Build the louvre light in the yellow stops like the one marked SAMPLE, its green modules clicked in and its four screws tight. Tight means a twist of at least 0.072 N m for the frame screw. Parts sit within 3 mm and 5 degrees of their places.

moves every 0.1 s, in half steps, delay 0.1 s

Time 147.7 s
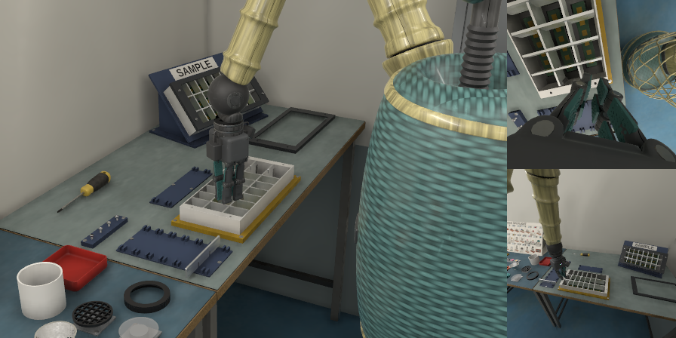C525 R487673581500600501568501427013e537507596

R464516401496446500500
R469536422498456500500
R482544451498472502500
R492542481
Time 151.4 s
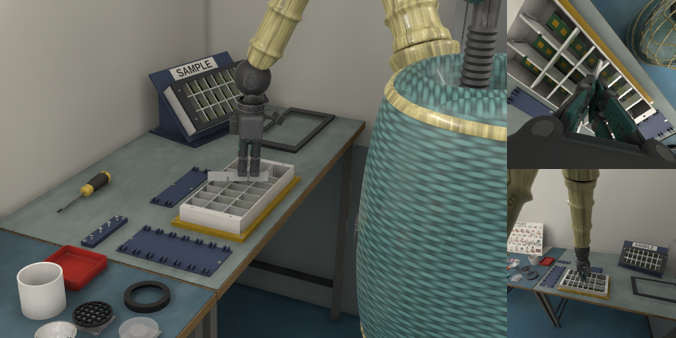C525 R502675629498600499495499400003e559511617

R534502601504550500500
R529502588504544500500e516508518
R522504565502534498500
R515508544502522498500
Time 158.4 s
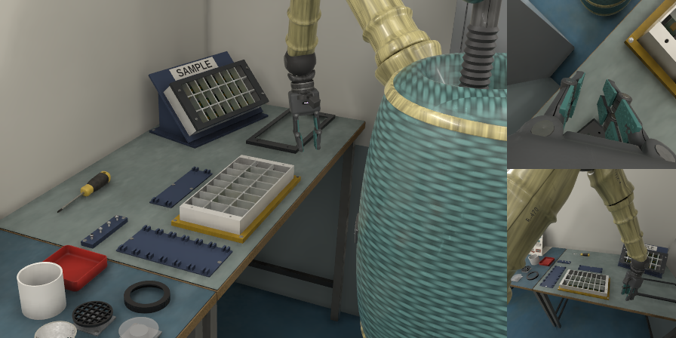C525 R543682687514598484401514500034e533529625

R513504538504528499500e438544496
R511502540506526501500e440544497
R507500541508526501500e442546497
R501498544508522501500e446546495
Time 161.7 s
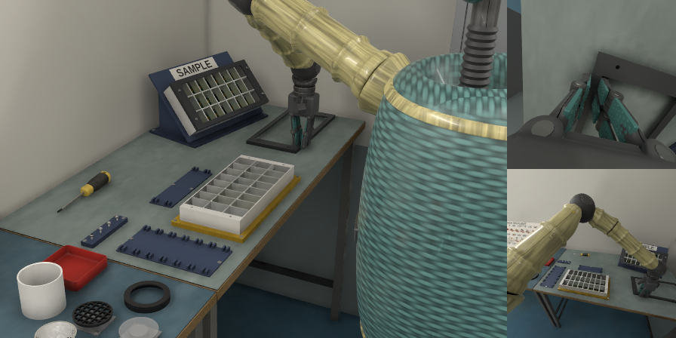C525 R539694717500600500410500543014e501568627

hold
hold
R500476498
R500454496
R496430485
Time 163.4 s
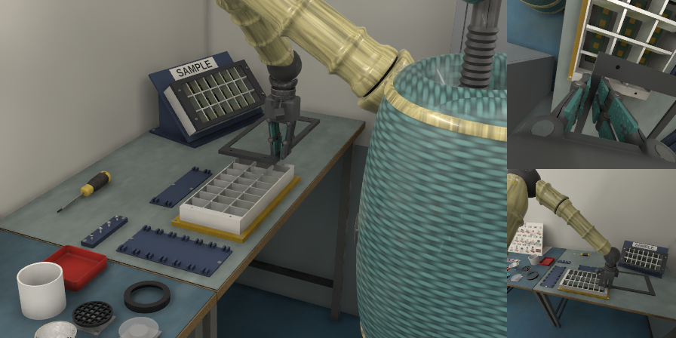C525 R518677651500600500409500542014e485542569

R464498387e491484392
R464498385e496488387
R466498387500498500500e517468399
R466500387e553430434
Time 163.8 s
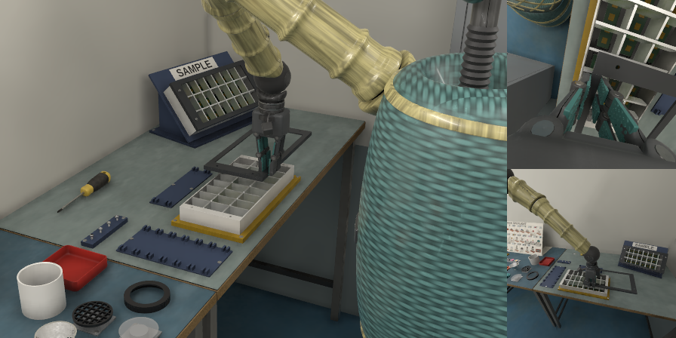C525 R511678628500600500409500542014e485537545

R465498389e579404467
R466498397e580410486
R469500409e571428497
R476502433500498500500e553450509
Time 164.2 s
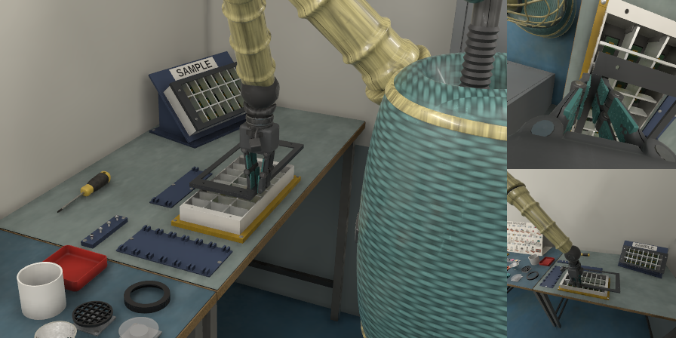C525 R504678606501600500409500542014e500520539

R485504456e536468519
R491504479
hold
hold
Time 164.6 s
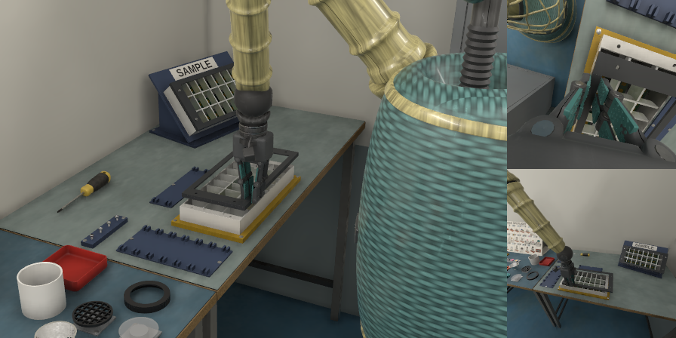C525 R502679600501600500409501541014e504516542

hold
hold
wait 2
R500498502504500502500
hold
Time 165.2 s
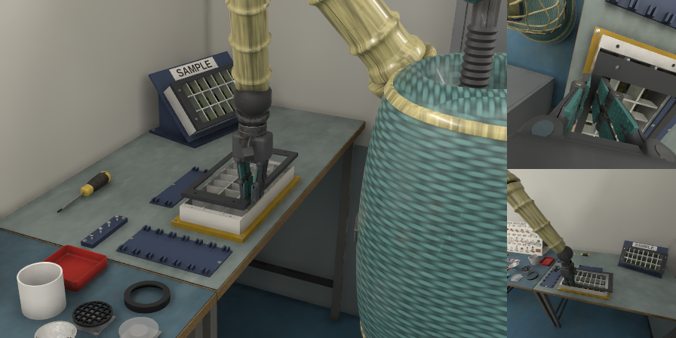C525 R502679600501600500409501541014e505516543

R502498500502500500500
hold
hold
R498502486504500502500
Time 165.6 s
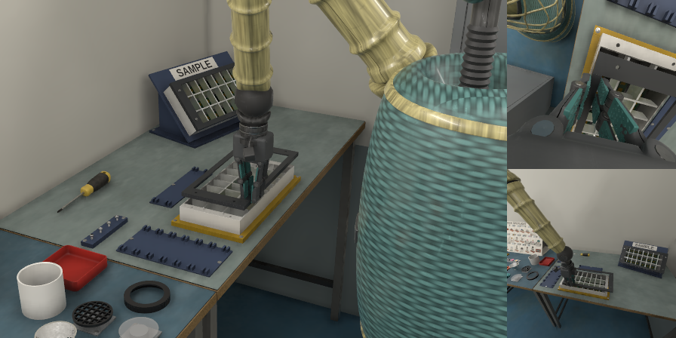C525 R502679600500600500409500541014e505516542

R496504471506500503500
R496504465506500503500
R496506465505500505500
R497514475
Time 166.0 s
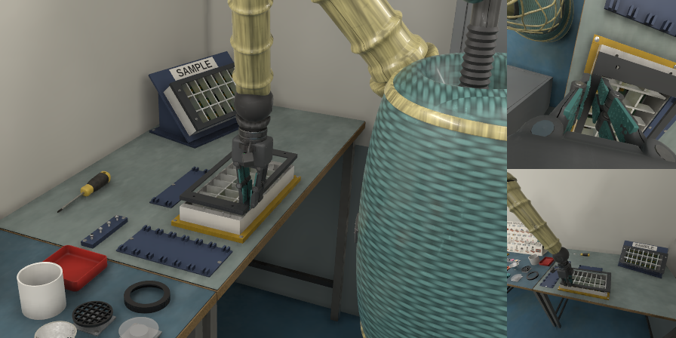C525 R501680594498600503409497541014e508513542

R499516490502500502500e499502522
R496512501e492506515
R495502509e493506507
R497498508500500498500e493508493
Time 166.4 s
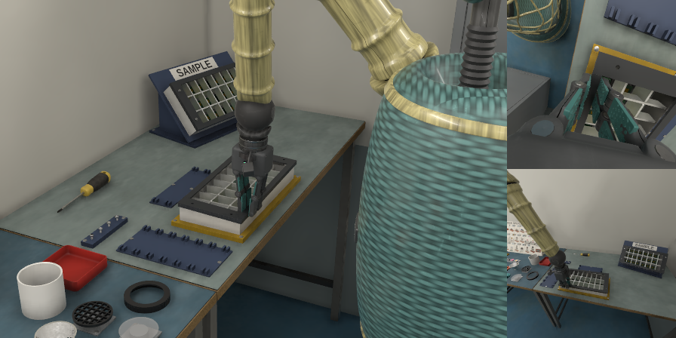C525 R501683593497600504409496541014e506514546

R500498504498500498500e490510485
R498500502498500498500e488512480
R500500502499500496500e488512484
R500502500e493508491
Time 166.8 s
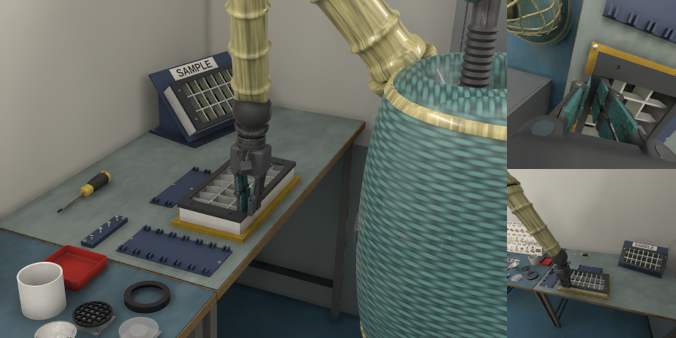C525 R500684593499600501409499541014e504517543

R500504498
R500506498
R500506498
hold
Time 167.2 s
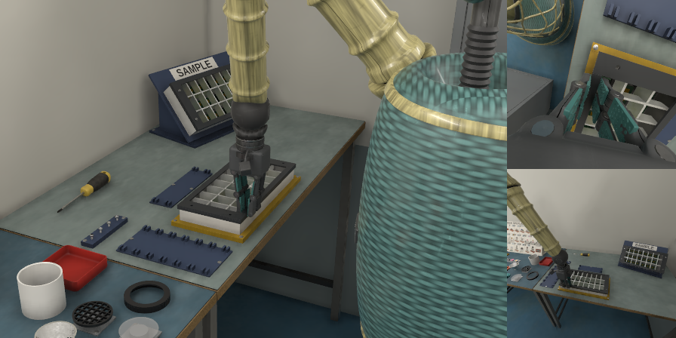C525 R500684593500600501409499542014e503517543

R500508498500498500500
hold
hold
R500504498
R500502498498500500517
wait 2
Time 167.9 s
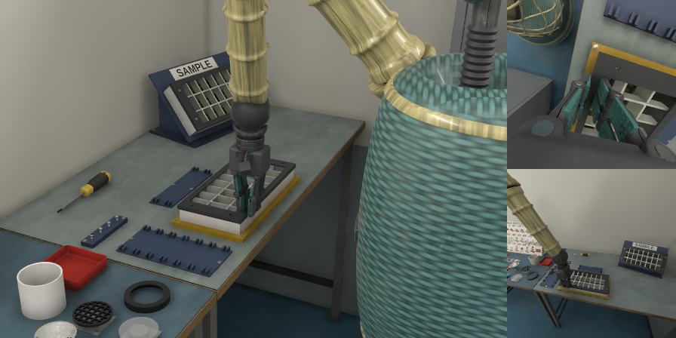C525 R500684593500600500409500542030e503517544

R500500498500498500500
R500494498
R490474501e510492465
R475454503e524480457
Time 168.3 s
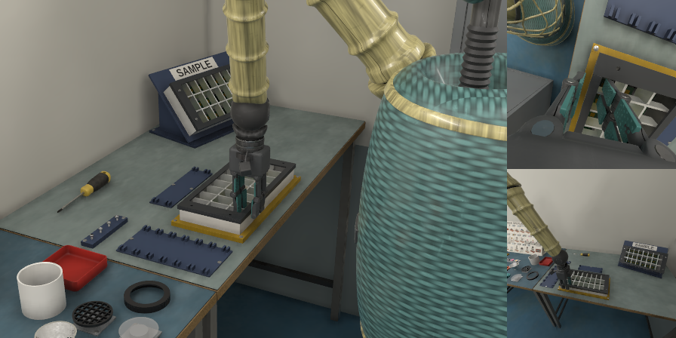C525 R499682593500600500409500541032e504516541

R440462509502500500500e514490469
R405484514502500498489e490510485
R387500516e478520497
R384500512502500500500e477520509
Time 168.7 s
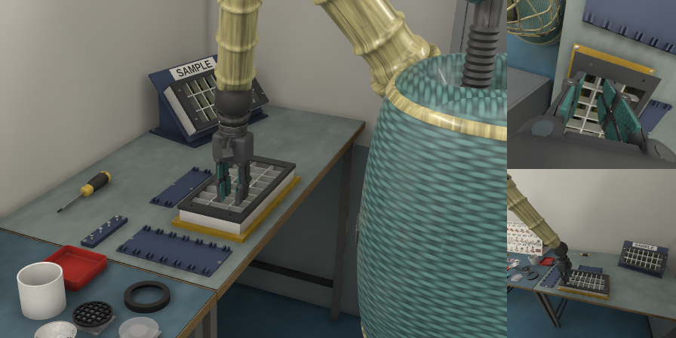C525 R485677595501600501409500541025e504517536

R386498508e473522507
R384498508502500500500e469528506
R382502506e467532506
R382502506e469532510
